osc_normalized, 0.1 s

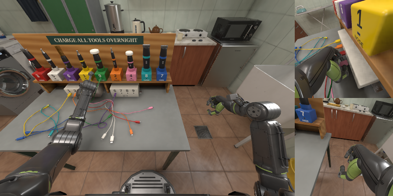R 447 -338 114, 17 43 -89, 96 -28 5, 17, tips 17 25 107, 17 69 107, 6 44 74, -10 40 66, -21 39 60. L 633 446 34, 43 5 -90, 3 -100 -4, 5, tips 18 -34 106, 18 -62 109, 6 -46 63, -10 -44 56, -22 -41 51. Base. Head 0 46. Camera 101 -1 557, 70 0 -72, 0 -100 0

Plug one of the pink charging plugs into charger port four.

[-0.003, 0.000, 0.001, 0.000, 0.000, 0.000, 0.64, 0.000, 0.000, 0.000, 0.000, 0.000, 0.000, 0.000, 0.000, 0.000, 0.000, 0.000, 0.000, 0.000, 0.000, 0.000, 0.006, -0.002, -0.004, -0.006, -0.005, 0.040, 1.00, 0.000, 0.000, 0.000, 0.000, 0.000, 0.000, 0.000, 0.000, 0.000, 0.000, 0.000, 0.000, 0.000, 0.000, 0.000, 0.000, 0.000, 0.000, 0.000, 0.000]
